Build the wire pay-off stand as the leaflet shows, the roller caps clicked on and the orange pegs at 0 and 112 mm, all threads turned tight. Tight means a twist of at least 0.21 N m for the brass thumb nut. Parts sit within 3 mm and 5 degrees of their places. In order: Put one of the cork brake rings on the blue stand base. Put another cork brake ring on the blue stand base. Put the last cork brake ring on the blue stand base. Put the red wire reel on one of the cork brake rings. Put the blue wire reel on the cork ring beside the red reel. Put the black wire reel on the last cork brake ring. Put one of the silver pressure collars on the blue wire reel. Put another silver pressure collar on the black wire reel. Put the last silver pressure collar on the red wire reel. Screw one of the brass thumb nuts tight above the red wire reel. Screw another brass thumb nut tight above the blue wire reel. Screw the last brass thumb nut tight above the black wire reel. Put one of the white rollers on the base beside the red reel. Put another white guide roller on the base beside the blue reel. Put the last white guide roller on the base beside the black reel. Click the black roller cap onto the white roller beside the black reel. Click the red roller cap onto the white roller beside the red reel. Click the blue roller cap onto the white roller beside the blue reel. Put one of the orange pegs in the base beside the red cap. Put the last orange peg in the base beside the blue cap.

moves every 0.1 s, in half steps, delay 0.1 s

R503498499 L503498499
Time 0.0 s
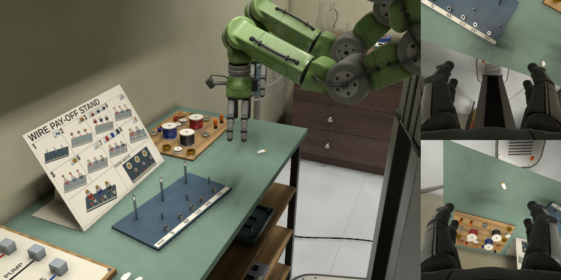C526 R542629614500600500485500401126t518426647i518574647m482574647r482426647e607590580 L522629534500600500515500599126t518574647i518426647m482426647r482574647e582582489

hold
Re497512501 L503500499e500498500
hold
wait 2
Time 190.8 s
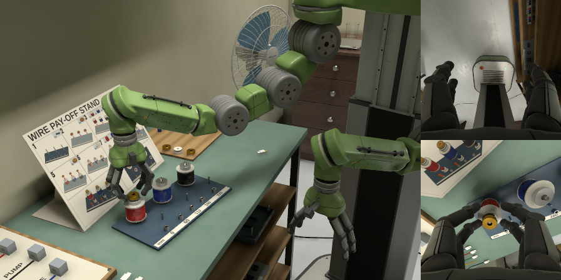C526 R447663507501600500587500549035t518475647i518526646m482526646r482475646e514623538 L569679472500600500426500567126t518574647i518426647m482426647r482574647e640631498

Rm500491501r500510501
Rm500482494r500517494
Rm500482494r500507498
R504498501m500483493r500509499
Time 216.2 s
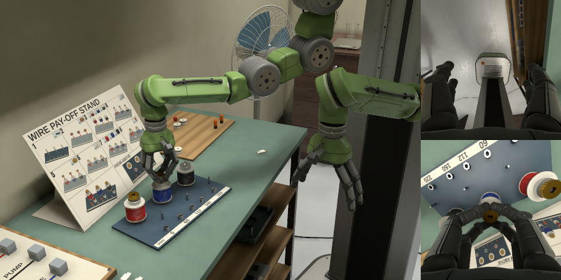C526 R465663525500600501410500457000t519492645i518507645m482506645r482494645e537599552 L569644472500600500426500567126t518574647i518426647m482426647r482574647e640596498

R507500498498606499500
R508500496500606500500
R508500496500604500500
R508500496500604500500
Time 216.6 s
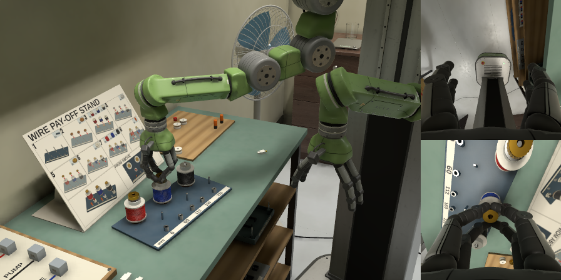C526 R465663525500600501406500534000t519492645i518507646m482506645r482495645e537596552 L569644472500600500426500567126t518574647i518426647m482426647r482574647e640596498

R508500496500604500500
R506500496500606500500
R506500496500606500500
R506500496499604502500
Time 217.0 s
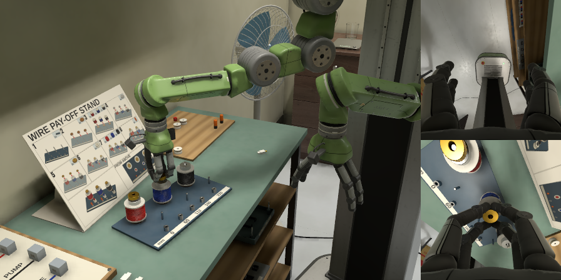C526 R465663525500600501458500591000t519492645i518507645m482506645r482495645e537592552 L569644472500600500426500567126t518574647i518426647m482426647r482574647e640596498

R506500496499596502500
R506500496500560500500
R504500495498522499500
hold
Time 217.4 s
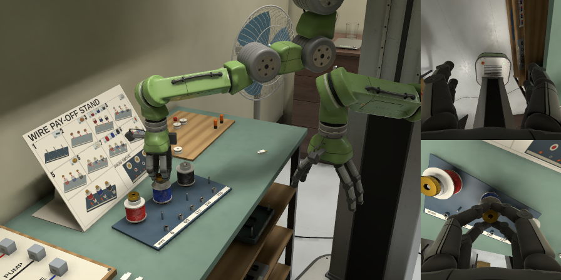C526 R465663525500600501513499599000t519492645i518507645m482506645r482495645e537589552 L569644472500600500426500567126t518574647i518426647m482426647r482574647e640596498

hold
R504500495500498500500t499505497i500488494m500488494r500512494
Rt499500500i500496498m500497498r500503498
Rt499494501i500505500m500506500r500493500e501506498
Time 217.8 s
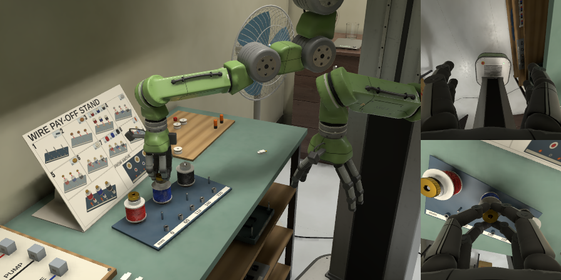C526 R465663525500600501513499599000t519492645i518508646m482507645r482495645e536589552 L569644472500600500426500567126t518574647i518426647m482426647r482574647e640596498

R504500495500490500500t499492502i500508501m500509501r500489501
R503500497500454500500t499492502i500509501r500488502
R503498499500416500500t500495501i500507501m500506501r500490502
R504496501498398499500t500499501r500497501
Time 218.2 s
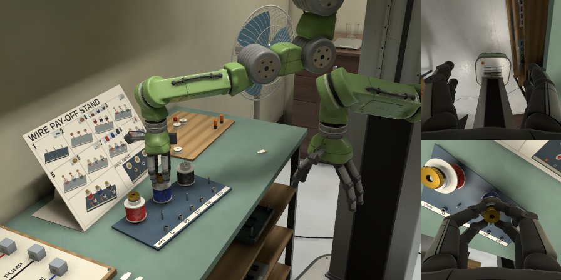C526 R465663524500600501481499598018t518483647i518517647m482515646r482484647e537591552 L569644472500600500426500567126t518574647i518426647m482426647r482574647e640596498

R502496501498394499500t500501500i500500501
R502498501500396500500i500498500r500502500
R502496501500394500500
R502496501500394500500
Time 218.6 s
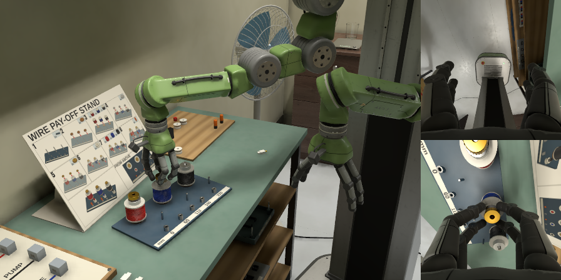C526 R465663525500600500417500556017t518484647i518517647m482516646r482484647e537594552 L569644472500600500426500567126t518574647i518426647m482426647r482574647e640596498

R502498501500394500500
R502498501500394500500
R502498501500394500500
R502498501498396499500
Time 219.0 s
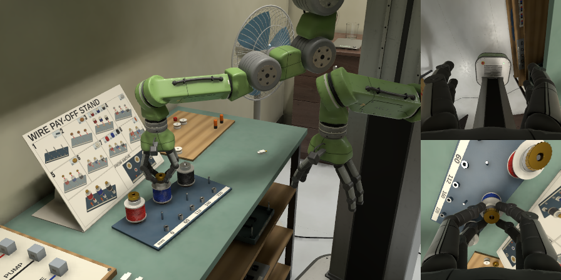C526 R465663525500600501401500489016t518484647i518516647m482516646r482484647e537596552 L569644472500600500426500567126t518574647i518426647m482426647r482574647e640596498

R502498501498396499500
R502498501500394500500
R502498501500394500500
R504498499500394500500
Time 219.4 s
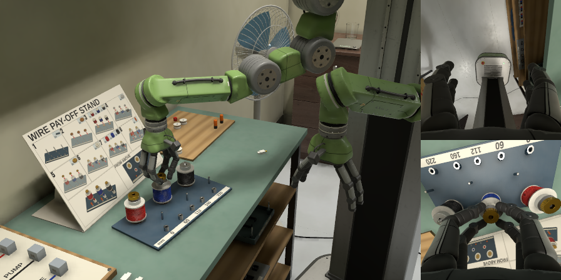C526 R465663525500600500438500422016t518484647i518516647m482516646r482484647e537598553 L569644472500600500426500567126t518574647i518426647m482426647r482574647e640596498

R504498501499394502500
R502498501500394500500
R502498501500396500500
R502496501500396500500
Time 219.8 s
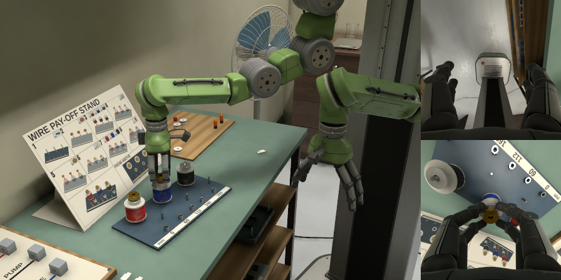C526 R465663525500600500512500401016t518484647i518516647m482516646r482484647e537601553 L569644472500600500426500567126t518574647i518426647m482426647r482574647e640596498

R502498501500394500500
R502498501500394500500
R504498501500394500500
R502496501499394502500
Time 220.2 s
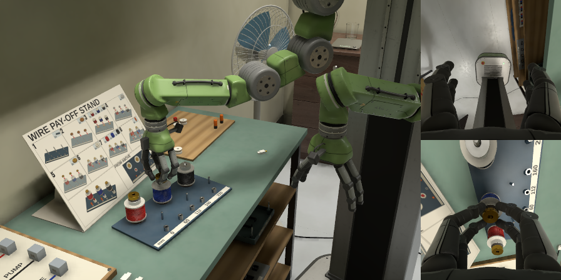C526 R465663525501600500579499439016t518484647i518516647m482516646r482484647e537603553 L569644472500600500426500567126t518574647i518426647m482426647r482574647e640596498

R502496501499394502500
R502498501500396500500
R502498501500396500500
R503498499500394500500
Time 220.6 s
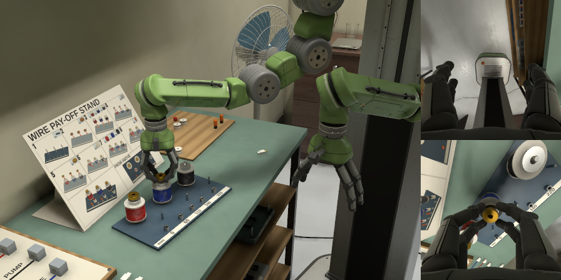C526 R465662525501600500599500513016t518484647i518516647m482516646r482484647e537605553 L569644472500600500426500567126t518574647i518426647m482426647r482574647e640596498

R502498501500400500500
R502498501500438500500
R504498501
hold
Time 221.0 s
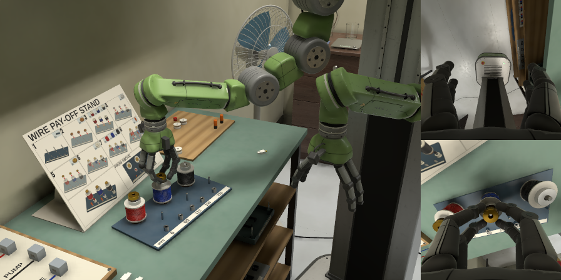C526 R465662525501600500576499565016t518484647i518516647m482516646r482484647e536607552 L569644472500600500426500567126t518574647i518426647m482426647r482574647e640596498

R504498499499500502500
Re497520497
R502498501
hold
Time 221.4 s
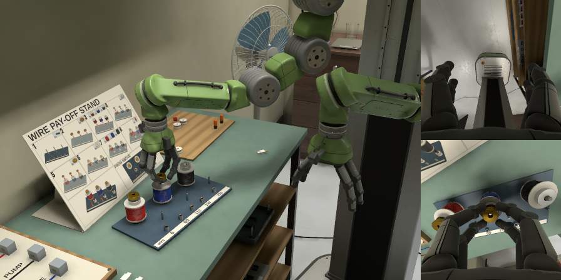C526 R465662525500600500576500565016t518484647i518516647m482516646r482484647e537608552 L569644472500600500426500567126t518574647i518426647m482426647r482574647e640596498

Rt500503500i500497500m500498500r500503500
Rt500505500i500495500m500496500r500505500
Rt500505500i500495500m500496500r500506500
Rt500505500i500494500m500495500r500506500
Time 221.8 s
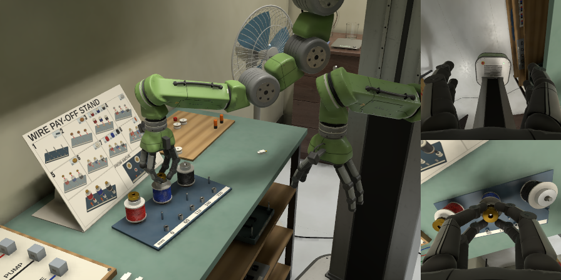C526 R465662525500600500576500565009t518488647i518513647m482513646r482488647e537608552 L569644472500600500426500567126t518574647i518426647m482426647r482574647e640596498

Rt500501500i500494500m500495500r500506500
Ri500494499m500495500r500506499
Ri500494499m500495500r500506499
Rt500505498i500494497m500496498r500506497
Rt500510496i500489494m500491495r500512494
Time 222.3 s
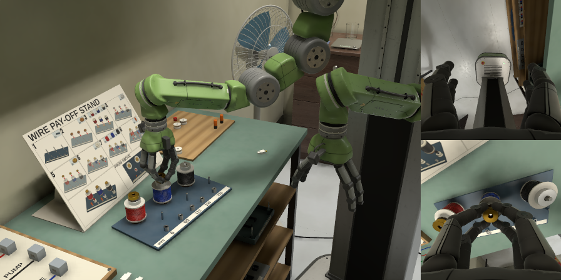C526 R465662525500600500576500565005t518488647i518509648m482509647r482491648e537608552 L569644472500600500426500567126t518574647i518426647m482426647r482574647e640596498

Rt500514494i500483491m500486492r500518491
R502498501500508500500
R504496501500544500500i500484492m500486493
R504496501500582500500r500516492
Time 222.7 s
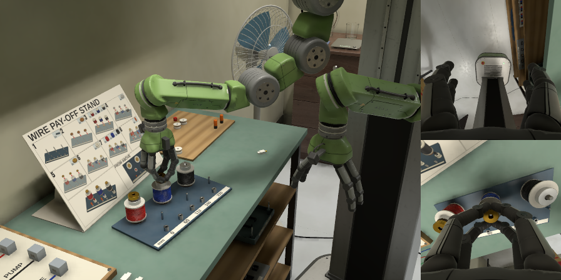C526 R465663525500600500584500554000t519495645i518505645m482507645r482495646e537608553 L569644472500600500426500567126t518574647i518426647m482426647r482574647e640596498

R503496499500602500500
R503496499500606500500
R502496501500606500500
R502496501500606500500
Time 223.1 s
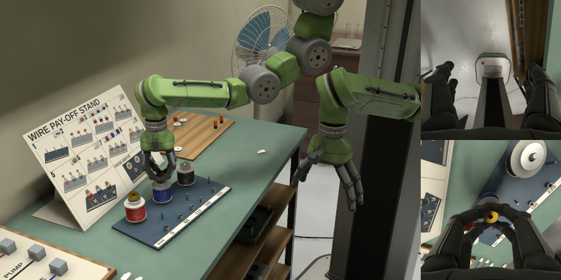C526 R465663525500600499599500489000t519495645i518504645m482507645r482495646e537606553 L569644472500600500426500567126t518574647i518426647m482426647r482574647e640596498

R502496501502604501500
R502496501502604501500
R504496501500606500500
R504496501500606500500
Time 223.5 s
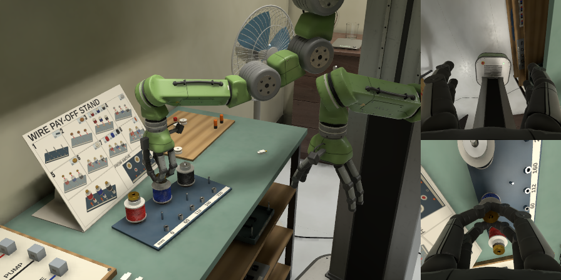C526 R465663525500600500562500422000t519496645i518504645m482507645r482495646e537603553 L569644472500600500426500567126t518574647i518426647m482426647r482574647e640596498

R504496501500606500500
R504496501500606500500
R504496501500606500500
R504496501500606500500e498492499
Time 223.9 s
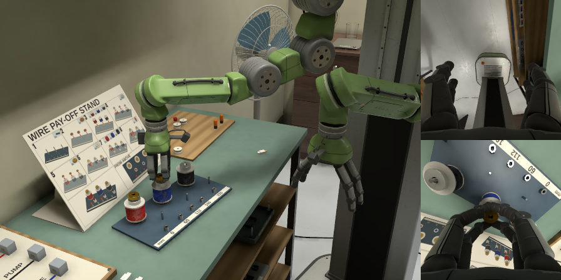C526 R465663525500600500488500401000t519496645i518504645m482507645r482495646e538600553 L569644472500600500426500567126t518574647i518426647m482426647r482574647e640596498

R504496501500604500500
R504496501500604500500
R504496501500606500500
R504496501498606499500
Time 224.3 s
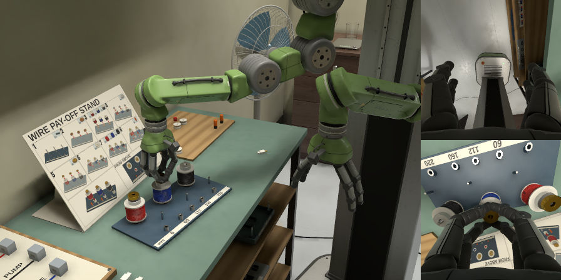C526 R465663525500600500421500438000t519496645i518504645m482507645r482495646e537598553 L569644472500600500426500567126t518574647i518426647m482426647r482574647e640596498

R504496501500606500500
R504496501500606500500
R504496499500606500500
R504496499499606502500
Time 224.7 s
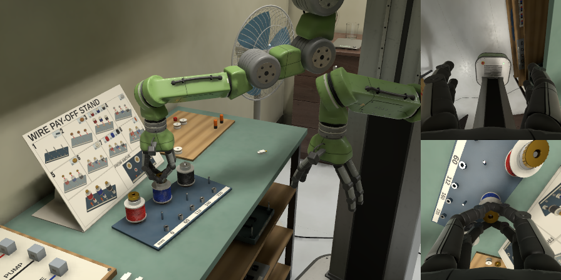C526 R465663525500600500403500523000t519496644i518504645m482507645r482495646e537593552 L569644472500600500426500567126t518574647i518426647m482426647r482574647e640596498

R504496499499606502500
R504496499500606500500e498490499
R504496499500606500500
R504496499500606500500e500502500 Le498498499
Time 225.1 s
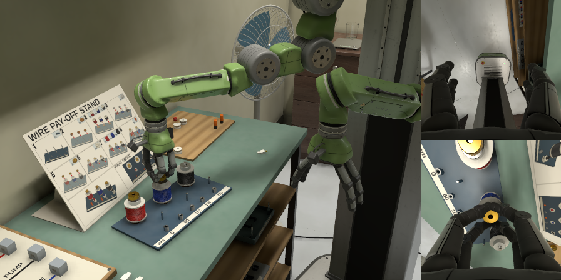C526 R465663525500600501448500585000t519496644i518504645m482507645r482495646e537590552 L569644472500600500426500567126t518574647i518426647m482426647r482574647e640596498

R504496499500604500500
R504496499500598500500
R504496499499562502500
R504496499499522502500
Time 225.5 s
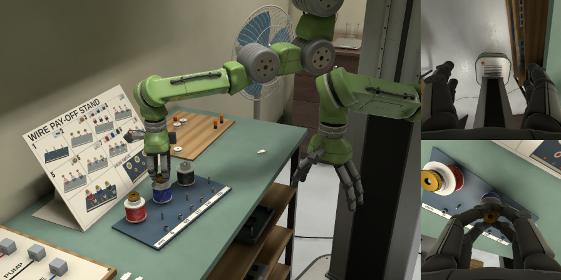C526 R465663525500600500511500599000t519496645i518504645m482507645r482495646e536590552 L569644472500600500426500567126t518574647i518426647m482426647r482574647e640596498

hold
hold
Rt499505498i500489495m500488495r500513494
Rt499499500i500498498m500496498r500504497
R504496499500498500500t499491502i500508501m500506501r500493500
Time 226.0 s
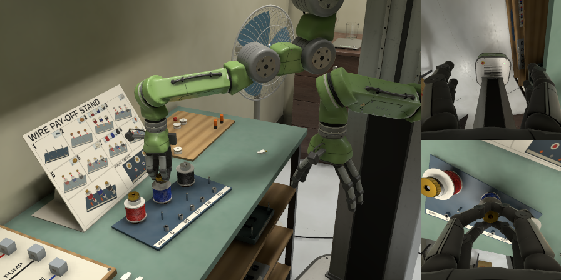C526 R465663525500600500512500599000t519496645i518505645m482507645r482495646e537590552 L569644472500600500426500567126t518574647i518426647m482426647r482574647e640596498

R504496499500490500500t499489502i500511502m500509502r500489501
R503496499500456500500t499489502i500512502m500510502r500489501
R504496499500418500500t499492501i500510501r500491501
R503498499500398500500t500498500i500505500m500502500r500497500
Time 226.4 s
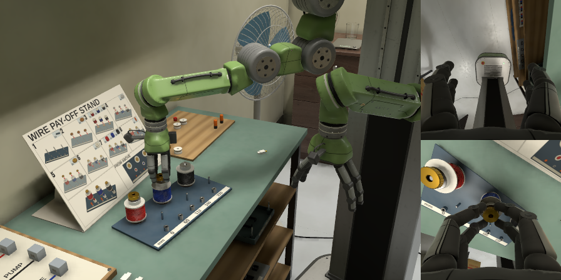C526 R465663525500600500490500600015t518484647i518515647m482515647r482485647e537590552 L569644472500600500426500567126t518574647i518426647m482426647r482574647e640596498

R502500501500394500500i500500499e502522501 Le498498499
R502498501499394502500t500502500i500498500r500501500
R504498501500396500500
R502498501500396500500r500501500
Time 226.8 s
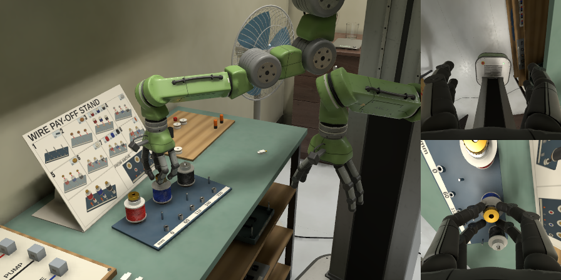C526 R465663525500600500422500563018t518484647i518517646m482517647r482483647e537594552 L569644472500600500426500567126t518574647i518426647m482426647r482574647e640595498

R502498501500394500500i500499500
R502498501500394500500
R502498501500394500500
R502498501500396500500
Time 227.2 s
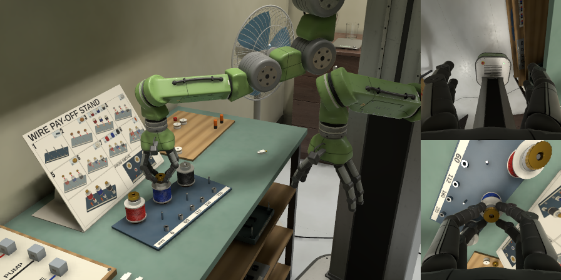C526 R465663525500600500401500489016t518484647i518516647m482516647r482484647e537596552 L569644472500600500426500567126t518574647i518426647m482426647r482574647e640595498

R502498501500396500500
R503498499500394500500
R504498499500394500500
R504498501500396500500
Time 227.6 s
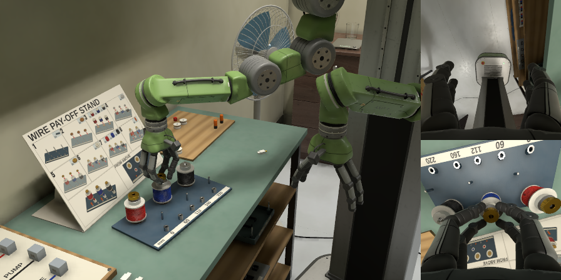C526 R465663525500600500438500422016t518484647i518516647m482516647r482484647e537599553 L569644472500600500426500567126t518574647i518426647m482426647r482574647e640595498

R502498501500396500500e498520499 Le498498499
R502498501500394500500
R502498501500394500500
R502498501500394500500
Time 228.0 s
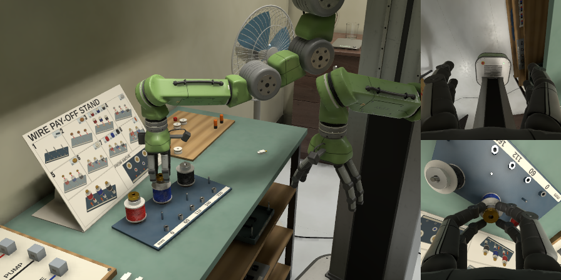C526 R465663525500600500512500401016t518484647i518516647m482516647r482484647e537603553 L569644472500600500426500567126t518574647i518426647m482426647r482574647e640595498

R502498501500394500500
R502498501500394500500
R503498499500396500500
R504498499500396500500
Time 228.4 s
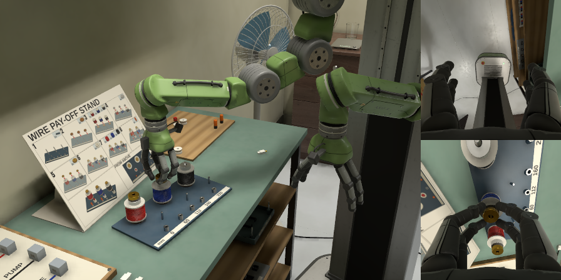C526 R465663525500600500579500439016t518484647i518516647m482516647r482484647e537605553 L569644472500600500426500567126t518574647i518426647m482426647r482574647e640595498

R504498499500394500500
R502498501500394500500
R502498501499394502500
R502498501499394502500
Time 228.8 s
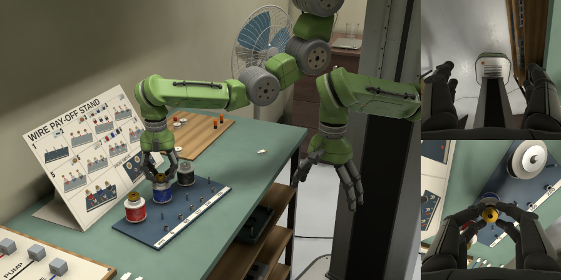C526 R465663525501600500599499513016t518484647i518516647m482516647r482484647e537607552 L569644472500600500426500567126t518574647i518426647m482426647r482574647e640595498

R504498501500402500500
R502498501500440500500
R502498501500478500500
hold
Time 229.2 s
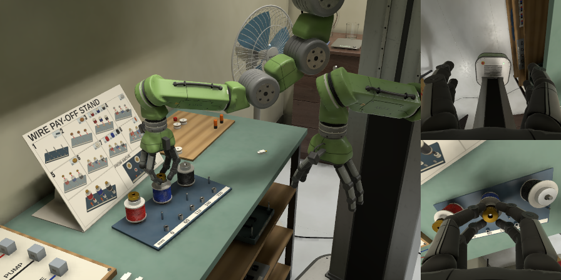C526 R465663525501600500576500565016t518484647i518516647m482516647r482484647e537609552 L569644472500600500426500567126t518574647i518426647m482426647r482574647e640595498

hold
Rt500504500i500497500m500497500r500503500
Rt500506500i500495500m500495500r500505500
Rt500506500i500495500m500495500r500505500
Rt500506500i500495500m500495500r500505500
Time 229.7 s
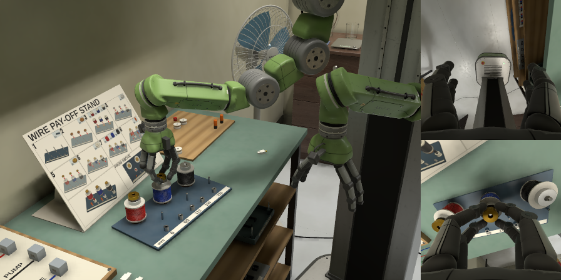C526 R465663525500600500576500565009t518488647i518513647m482513647r482487647e537609552 L569644472500600500426500567126t518574647i518426647m482426647r482574647e640595498

Rt500507499i500495500m500495500r500505500
Ri500495500m500495500r500506500
Rt500505499i500500499m500494500r500500499
Rt500504498i500496498m500496498r500504498
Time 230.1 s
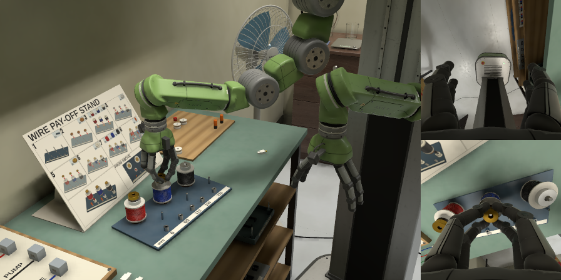C526 R465663525500600500576500564002t519492647i518510647m482510647r482490647e536609552 L569644472500600500426500567126t518574647i518426647m482426647r482574647e640595498

Rt500508496i500489495m500490495r500511495
Rt499512494i500483493m500485492r500517493
R504498499500508500500t499513494i500483492m500484492r500518492
R503496499500544500500t499508496i500489495m500490495r500512495
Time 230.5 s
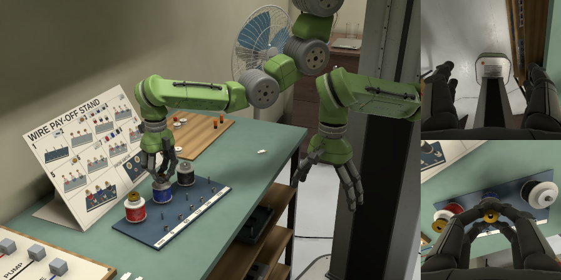C526 R465663525501600500578499563000t519494646i518507646m482506646r482492646e537609552 L569644472500600500426500567126t518574647i518426647m482426647r482574647e640595498

R502496501500582500500t499508496i500488495m500490495
R504496501499602502500t499509496i500487494m500488494r500513494
R504496501500606500500t499511495i500485493m500486493r500515493
R502496501500606500500m500485492r500516492
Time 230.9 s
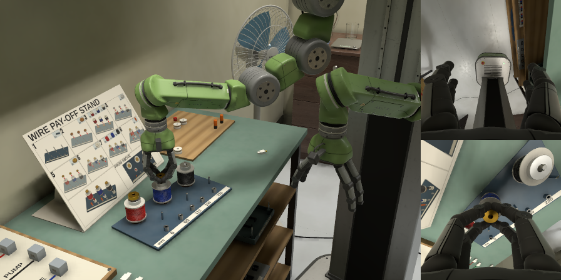C526 R465663525500600500600500509000t519494647i518507646m482507646r482492646e537607553 L569644472500600500426500567126t518574647i518426647m482426647r482574647e640595498

R502496501500606500500e498494499
R504496499500604500500
R504496501500604500500m500486493
R504496501500606500500
